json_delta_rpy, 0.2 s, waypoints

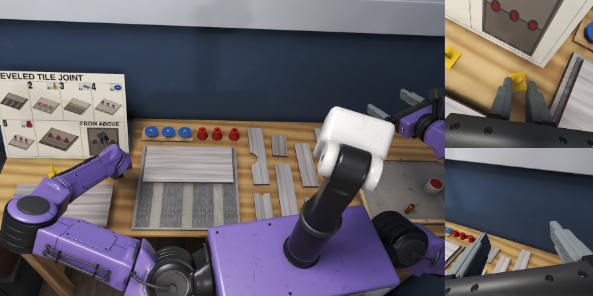R 416 -375 393, 94 16 -29, 22 -95 21, 94. L 563 391 49, 53 9 -84, 15 -99 0, 24. Base. Camera -183 236 1048, 60 -16 -78, -19 -98 6

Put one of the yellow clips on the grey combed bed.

{"right": {"position": {"x": 0.1, "y": 0.7, "z": 0.1}}, "left": {"position": {"x": 10.7, "y": 1.5, "z": -16.2}, "rotation": {"roll": 0.0, "pitch": -0.3, "yaw": 0.0}}, "base": {"forward": 0.4, "left": 0.0, "turn_left": 0.1}}
